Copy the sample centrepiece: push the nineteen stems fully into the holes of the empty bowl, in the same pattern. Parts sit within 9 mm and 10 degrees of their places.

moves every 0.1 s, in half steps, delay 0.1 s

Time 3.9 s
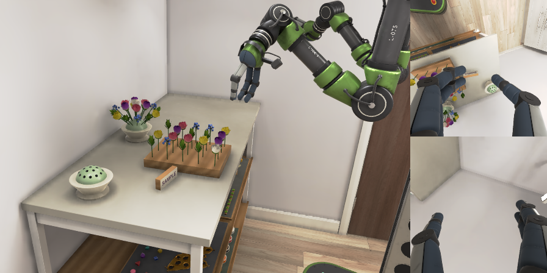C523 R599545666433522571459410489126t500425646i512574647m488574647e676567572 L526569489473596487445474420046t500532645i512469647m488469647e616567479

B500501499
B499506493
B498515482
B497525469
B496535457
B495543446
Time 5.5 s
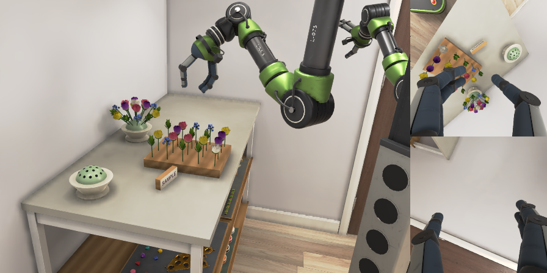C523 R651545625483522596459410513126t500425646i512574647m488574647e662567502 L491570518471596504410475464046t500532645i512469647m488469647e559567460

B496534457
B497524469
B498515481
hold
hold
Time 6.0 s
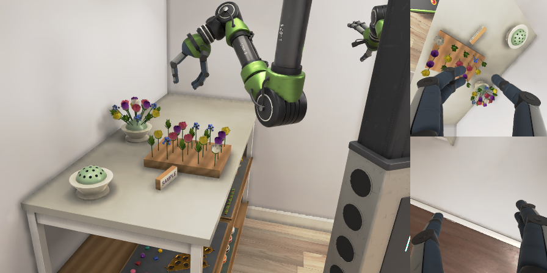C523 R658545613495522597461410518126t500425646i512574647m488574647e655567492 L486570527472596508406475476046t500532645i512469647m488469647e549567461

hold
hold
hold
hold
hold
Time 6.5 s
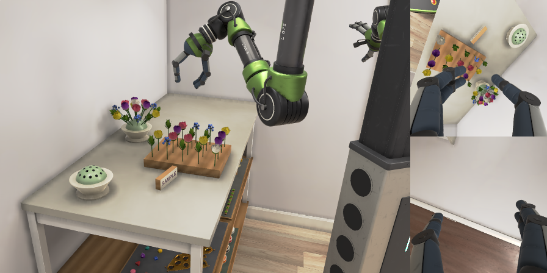C523 R659545614495522597462410518126t500425646i512574647m488574647e655567492 L487569527472596508407474475046t500532645i512469647m488469647e549567461

hold
hold
hold
L503500499
R501508498e500510500 L501508498e500510500
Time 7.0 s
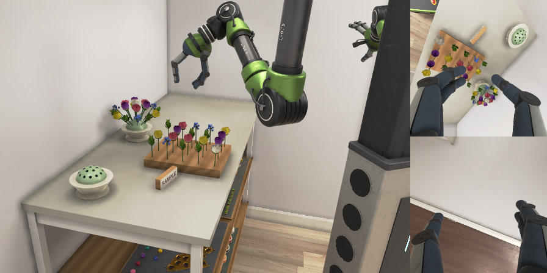C523 R658545613495522597462410518126t500425646i512574647m488574647e655567492 L487569527472596508407474475046t500532645i512469647m488469647e549567460

R499522497e500524500 L499522497e500524500
R499538497e500540500 L499538497e500540500
R499552497e499548497 L499552497e501548498
R501560498e499552493 L501560498e503552495
R502560497e499552493 L501560498e503552495
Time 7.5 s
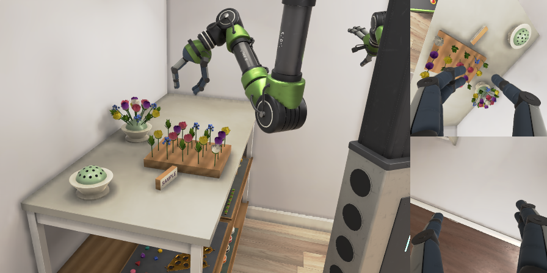C523 R658553613495522597461410518126t500425646i512574647m488574647e655575491 L487577527472596508406474476046t500532645i512469647m488469647e550575460

R502554497e499552497 L502554497e501552498
R502550497e500552500 L502550497e500552500
R501548498e501552503 L502548497e499552502
R501550498e499552502 L501550498e500552500
R501550498e500552500 L501552498e500552500
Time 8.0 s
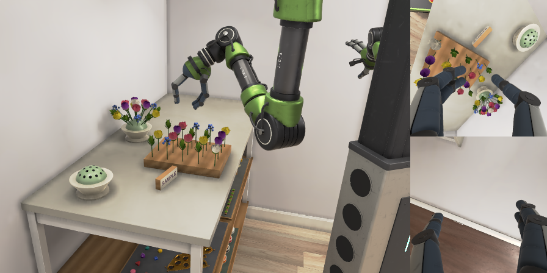C523 R658564613495522597462410518126t500425646i512574647m488574647e655584491 L487588527472596508407474475046t500532645i512469647m488469647e550584460

R499550497e500552500 L499550497e499552502
R499550497e500552500 L499550497e499552502
R499548497e501552503 L499548497e499552502
R501540498e501552507 L501542498e497552505
R501526498e500542512 L501528498e495542509
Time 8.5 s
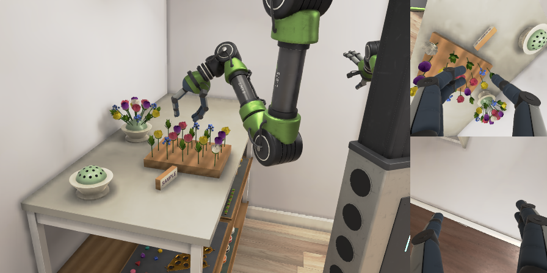C523 R658576613495522597462410518126t500425646i512574647m488574647e655598491 L487601527472596508406474476046t500532645i512469647m488469647e550598460

R501512498
hold
hold
hold
hold
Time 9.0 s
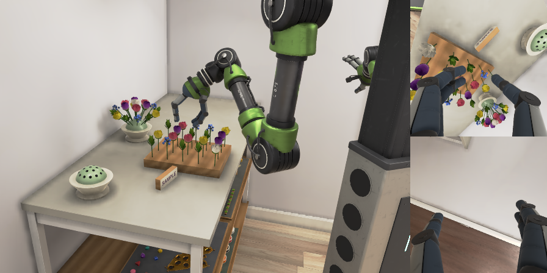C523 R658579614495522597462410518126t500425646i512574647m488574647e655601492 L487603527472596508407474475046t500532645i512469647m488469647e549601461

hold
R501500498 L504502505501506498500
L508504511503512499500
L513508521504522497500
L517512528506530497500
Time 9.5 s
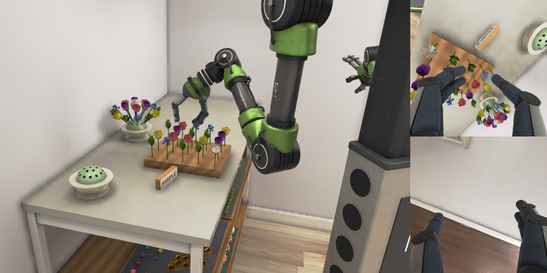C523 R658579613495522597462410518126t500425646i512574647m488574647e655601492 L488604528473596510405475479046t500532645i512469647m488469647e550601460

L520514534507538495500
L523516538509542496500
L525518541509544496500
L525518541509546496500
L524520543507546495500
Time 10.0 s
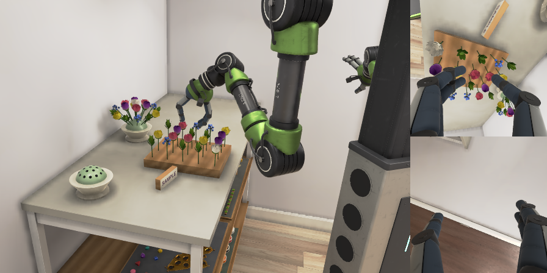C523 R658579613495522597462410518126t500425646i512574647m488574647e655601492 L493607537480596522403478507046t500532645i512469647m488469647e552601455

L524518543509546496500
L524520543510544494500
L525520541510544494500
L524522543510544494500
L524522543509544496500
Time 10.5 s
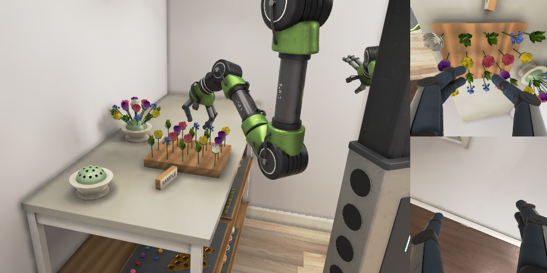C523 R658579613495522597462410518126t500425646i512574647m488574647e655601492 L498611546492595531409481536046t500532645i512469647m488469647e553601454

L522522542509544496500
L520522538507540495500
L517522535507534495500
L516524529506528497500
L511524522504520497500
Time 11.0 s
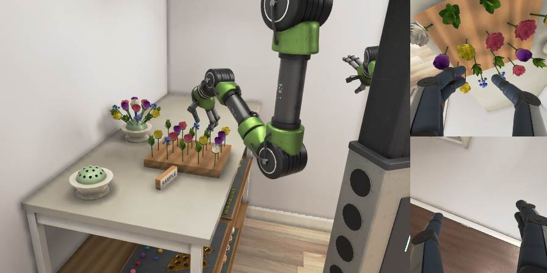C523 R658579613495522597462410518126t500425646i512574647m488574647e655601492 L503617556508593537425481563046t500532645i512469647m488469647e552601455

L508522514503514499500
L505514507
hold
hold
L501500498
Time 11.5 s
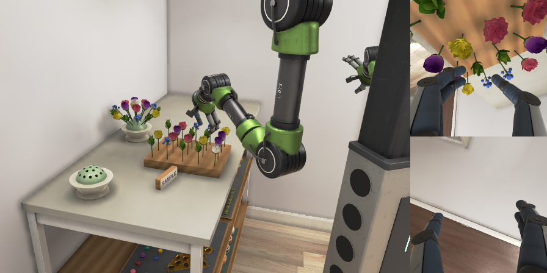C523 R658579613495522597462410518126t500425646i512574647m488574647e655601492 L504621559511592538430480569046t500532645i512469647m488469647e552601456

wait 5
L500498496
hold
hold
L501498498
hold
hold
L502506501
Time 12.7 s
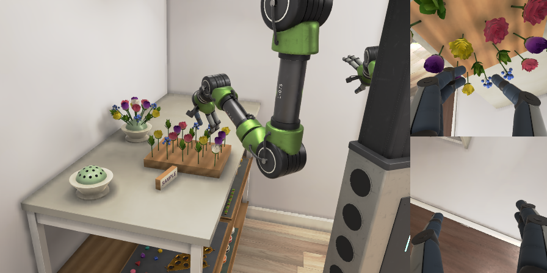C523 R658579613495522597462410518126t500425646i512574647m488574647e655601492 L504621559511592538430480569046t500532645i512469647m488469647e552601456

L503516506
L504522509
L504522509
L502522508
L503522506
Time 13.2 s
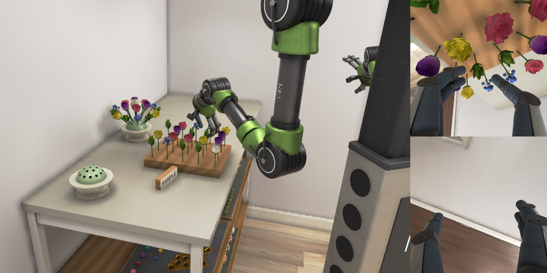C523 R658579613495522597462410518126t500425646i512574647m488574647e655601492 L505625561511592538430480569046t500532645i512469647m488469647e552601456

L503520506
L503516504
hold
hold
L501500498
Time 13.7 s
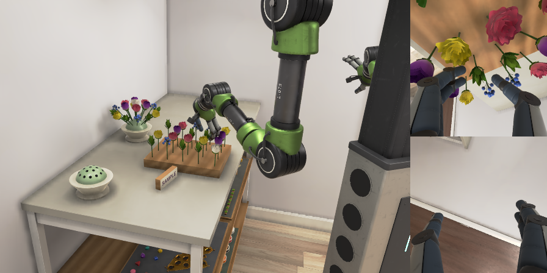C523 R658579613495522597462410518126t500425646i512574647m488574647e655601492 L505628562511592538430480569046t500532645i512469647m488469647e552601455

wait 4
Lt500495500i500505500m500505500
hold
Li500505500m500505500
Lt500495500i500505500m500505500
Lt500495500i500505500m500505500
Li500505500m500505500
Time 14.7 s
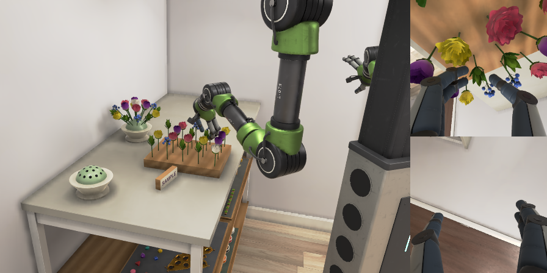C523 R658579613495522597462410518126t500425646i512574647m488574647e655601492 L505628562511592538430480569033t500526645i512475647m488475647e552601455

Lt500495500i500505500m500505500
Lt500495500i500505500m500505500
Li500505500m500505500
Lt500495500i500506500m500505500
Lt500501500i500501500m500506500
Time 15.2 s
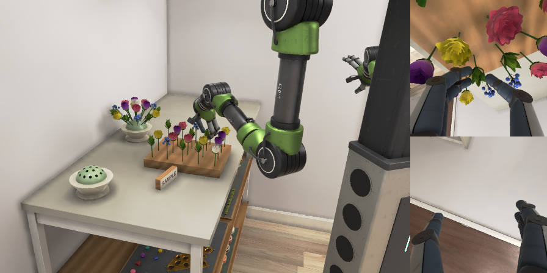C523 R658579613495522597462410518126t500425646i512574647m488574647e655601492 L505628562511592538430480569022t500520646i512481647m488482647e552601455

Lt500498499i500502499m500502499
Lt500495498i500505498m500503498
Lt500492497
L500490500t500494498i500504499
L501472498
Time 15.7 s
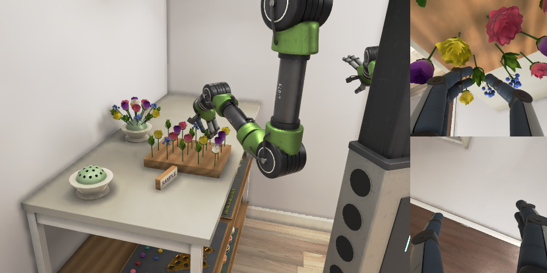C523 R658579613495522597462410518126t500425646i512574647m488574647e655601492 L505628562511592538430480569020t500519645i512482647m488483646e552601456

L501452498
L501436498
L499424497
L496412495501498498500
L484404487500496496500
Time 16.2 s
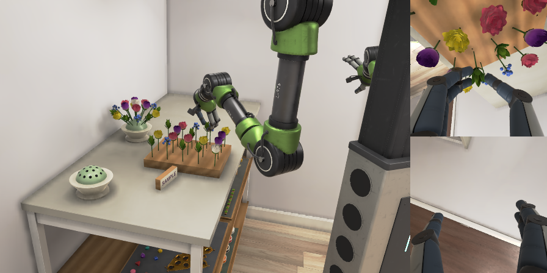C523 R658579613495522597462410518126t500425646i512574647m488574647e655601492 L505616562511592538430480569020t500519645i512482647m488483646e550601460

L469404474499490493500
L446412456501484489500
L426428440503478483500
L410446427503474479500
L401462420501470478500i500505498m500504499
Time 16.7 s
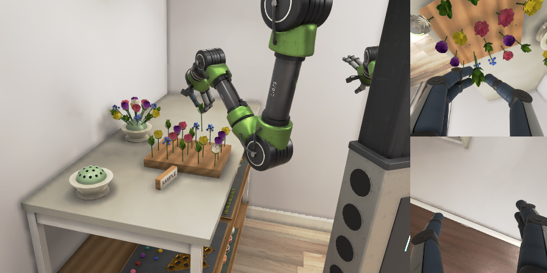C523 R658579613495522597462410518126t500425646i512574647m488574647e655601492 L495598554514590540422486560020t500519645i512482647m488483646e543600467

L395478417501468478500t500495499i500506498m500505499
L394490416501468478500t500494499
L392498415502468476500t500495499m500504499
L395502414502468476500i500504499
L395506414503468479500t500496499m500503499
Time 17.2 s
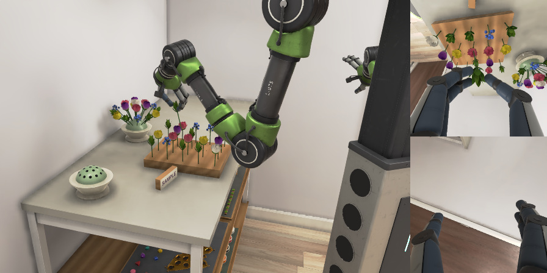C523 R658579613495522597462410518126t500425646i512574647m488574647e655601492 L472594536521586546408501540019t500519645i512482647m488483647e533599468

L395510414503468479500
L395514414501468478500
L395516414501468478500
L395518417501468478500m500504499
L395520417501468478500t500494498i500505498
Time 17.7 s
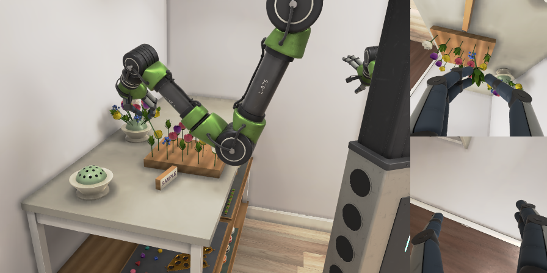C523 R658579613495522597461410518126t500425646i512574647m488574647e655601492 L448597518524581553403517517020t500519645i512482647m488483647e520596466

L398522416501468478500i500506498m500505498
L398524416501468478500
L398526416503468479500
L398528416503468479500
L400530417503468479500
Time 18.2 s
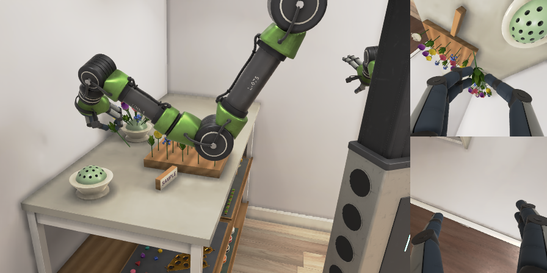C523 R658579613495522597461410518126t500425646i512574647m488574647e655601492 L425602500524576561406535494019t500519645i512482647m488483646e504589461

L399530419501468478500
L401532420500468479500
L404532421500470479500
L415534427501472482500
L426532436502476485500
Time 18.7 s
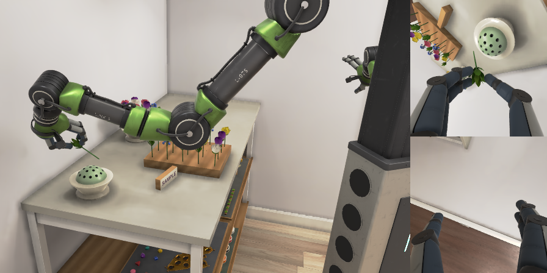C523 R658579613495522597461410518126t500425646i512574647m488574647e655601492 L402610482522571567418551474019t500519645i512482647m488483646e487576454

L438530447500478488500
L449528456499482490500
L463526468499488493500
L478526478500492496500
L488520489
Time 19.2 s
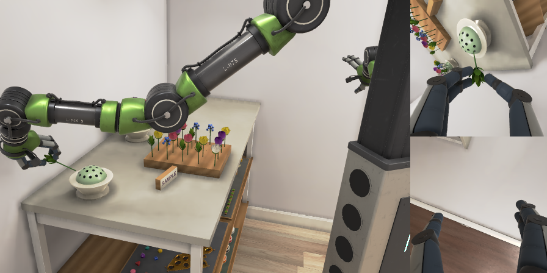C523 R658579613495522597461410518126t500425646i512574647m488574647e655601492 L389617472520568571427559464019t500519645i512482647m488483646e476564449

Lt500496499i500504499m500503500
L501502498
Lm500503499
hold
hold
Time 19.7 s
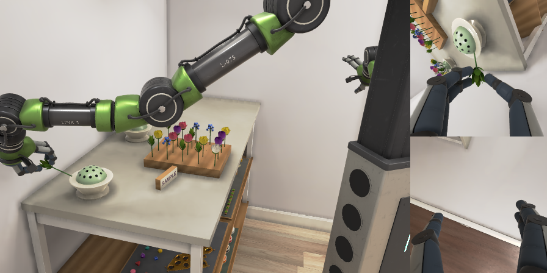C523 R658579613495522597461410518126t500425646i512574647m488574647e655601492 L388619471519568571428559463020t500519645i512482647m488483647e476563449

hold
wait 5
L505496498
hold
hold
hold
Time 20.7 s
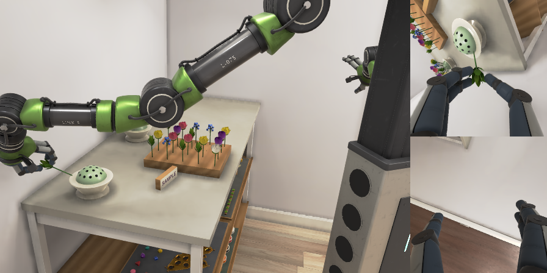C523 R658579613495522597461410518126t500425646i512574647m488574647e655601492 L388619471519568571428559463020t500519645i512482647m488483647e476564449

L505496498499502497500
L505494498499504493500
L505492498499506493500
L503492499499506493500
hold
L503496499
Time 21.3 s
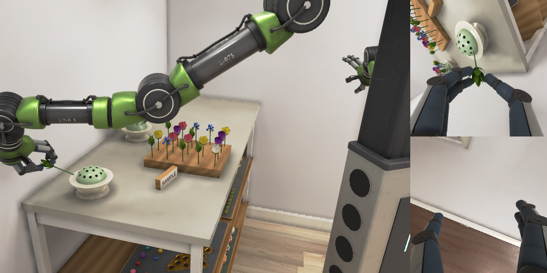C523 R658579613495522597461410518126t500425646i512574647m488574647e655601492 L389618471524567570430562465020t500519645i512482647m488483647e473559449

hold
hold
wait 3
L506496501
L510496506
L514500508
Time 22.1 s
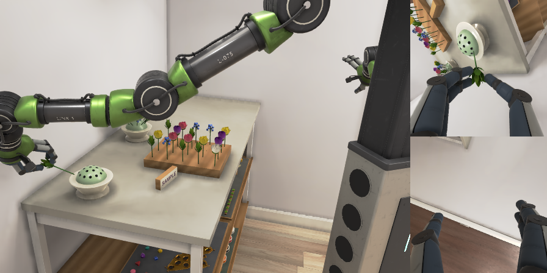C523 R658579613495522597461410518126t500425646i512574647m488574647e655601492 L389618472525567570430562465020t500519645i512482647m488483647e473560449

L515504511
L516508509
L514508508
L510506506
L511508509
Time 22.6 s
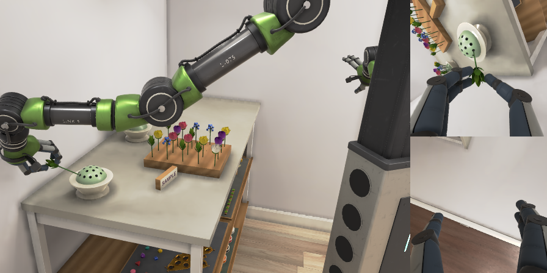C523 R658579613495522597461410518126t500425646i512574647m488574647e655601492 L391620474525567570430562465020t500519645i512482647m488483647e476564450

L513510510
L515512511
L517514511
L518516512
L513510510
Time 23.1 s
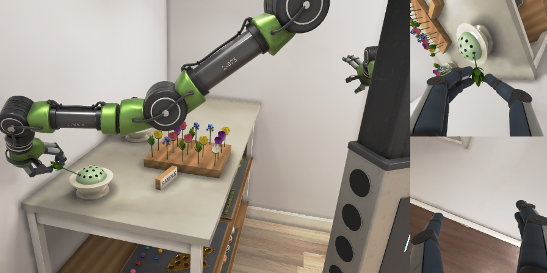C523 R658579613495522597461410518126t500425646i512574647m488574647e655601492 L394623476525567570430562465020t500519645i512482647m488483647e479568452

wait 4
Lt500498499i500502499m500502499
Lt500499500i500501500m500501500
Lt500502500i500498500m500498500
Lt500503500i500497500m500497500
Lt500504500i500496500m500496500
Lt500508500i500491500m500491500
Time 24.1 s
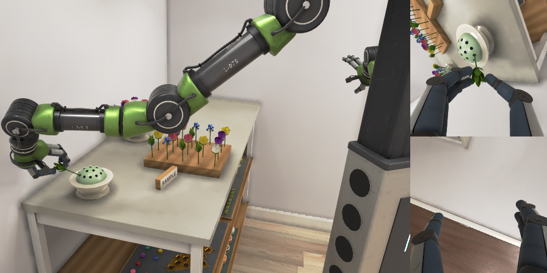C523 R658579613495522597461410518126t500425646i512574647m488574647e655601492 L395624477525567570430562465024t500522645i512480647m488481647e479568452

Lt500510500i500489500m500489500
hold
Li500495500
hold
L499492493
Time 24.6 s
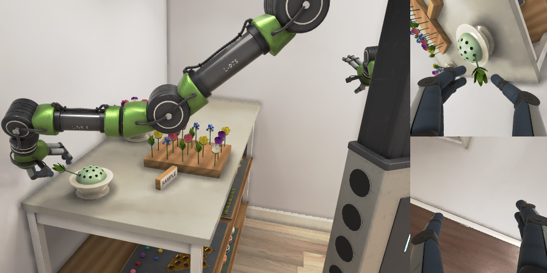C523 R658579613495522597461410518126t500425646i512574647m488574647e655601492 L395624477525567570430562465045t500532645i512469647m488470647e479569452

L496482482
L495468472
L494456469
L501450478496500503500
L516450495494502503500
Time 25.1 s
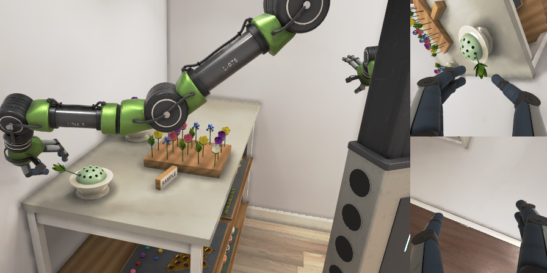C523 R658579613495522597461410518126t500425646i512574647m488574647e655601492 L393617472524568569429561465046t500532645i512469647m488469647e478567450

L539460517492502507500
L558470539488502509500
L575480555484502512500
L587486569482502513500
L594492578481504514500
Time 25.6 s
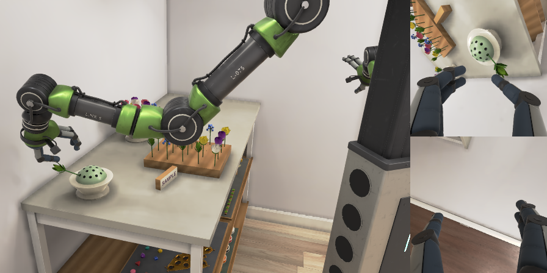C523 R658579613495522597461410518126t500425646i512574647m488574647e655601492 L405612481520576561425552459046t500532645i512469647m488469647e492580457

L600498583481504514500
L603502587481504514500
L602504589481504514500
L602506589481504514500
L602508589481504514500
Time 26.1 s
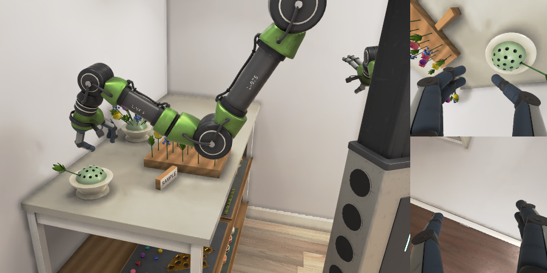C523 R658579613495522597461410518126t500425646i512574647m488574647e655601492 L427613500511587548419536454046t500532645i512469647m488469647e512593466

L602510589481502514500
L602510589481502514500
L600514588481502514500
L600516588481504514500
L596518586481504514500
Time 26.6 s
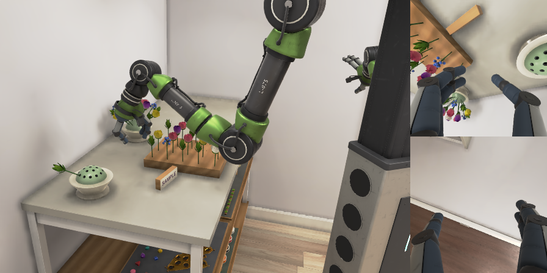C523 R658579613495522597461410518126t500425646i512574647m488574647e655601492 L449616519501594533415518451046t500532645i512469647m488469647e530598470

L591518583482504515500
L580518574484502512500
L570518564487502511500
L558518553489502508500
L548520545490502506500
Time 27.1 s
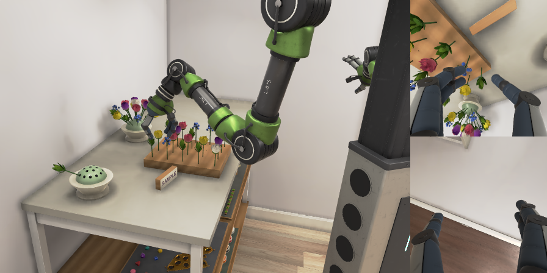C523 R658579613495522597462410518126t500425646i512574647m488574647e655601492 L466620535492597522413504452046t500532645i512469647m488469647e538599472

L533524535494502503500
L517532523
L507536513499500502500
L500534504
L499526502
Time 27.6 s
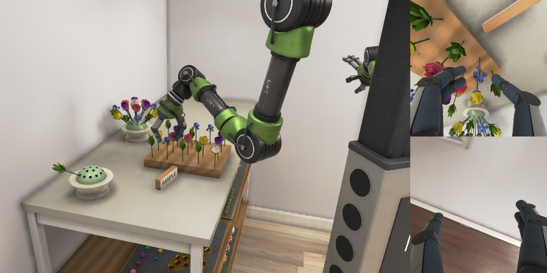C523 R658579613495522597461410518126t500425646i512574647m488574647e655601492 L470627541490598518412500452046t500532645i512469647m488469647e540599473

hold
L500504500
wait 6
L499500497
hold
hold
hold
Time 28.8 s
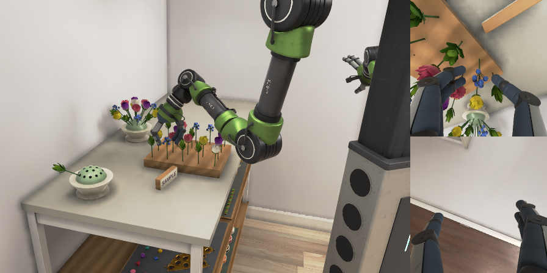C523 R658579613495522597461410518126t500425646i512574647m488574647e655601492 L469629541490598518412500452046t500532645i512469647m488469647e540599473

Lt500496500i500505499m500504500
Lt500495500i500506500m500505500
Lm500505500
Lt500495500i500505500m500505500
Lt500495500i500506500m500505500
Lt500495500i500506500m500505500
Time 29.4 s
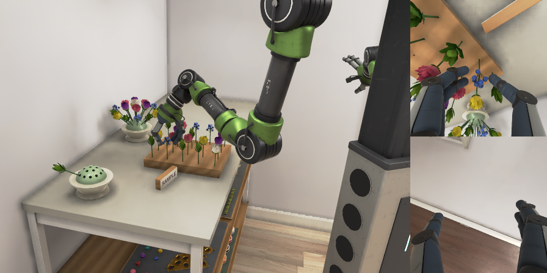C523 R658579613495522597461410518126t500425646i512574647m488574647e655601492 L469629541490598518412500452032t500525645i512476647m488476647e540599473

Lt500495500i500506500m500505500
Lt500495500i500506500m500505500
Lt500495500i500506500m500505500
Lt500501500i500506500m500500499
Lt500498499i500502499m500502499
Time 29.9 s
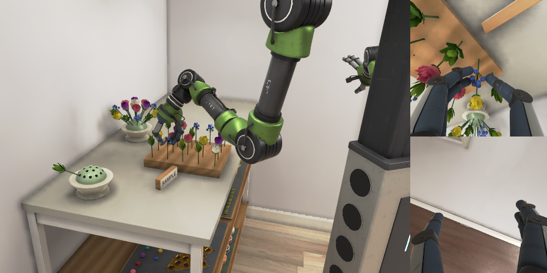C523 R658579613495522597462410518126t500425646i512574647m488574647e655601492 L469629541490598518412500452023t500521646i512483647m488480647e540599473

Lt500494498i500503498m500504498
L500496500t500492497m500505499
L501480498t500494498m500504499
L501462498
L501448498t500496499m500505499
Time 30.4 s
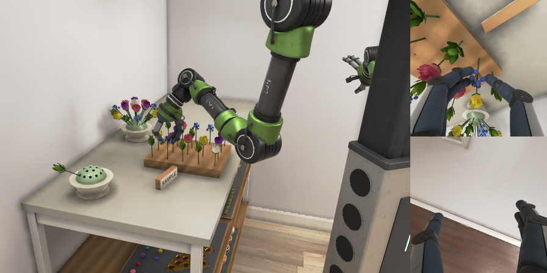C523 R658579613495522597461410518126t500425646i512574647m488574647e655601492 L469626541490598519412500452022t500520645i512483647m488479647e539599473

L498442495i500504499
L490448485504500497500
L476458469508500498500
L458470447515500494500
L441476426522500494500
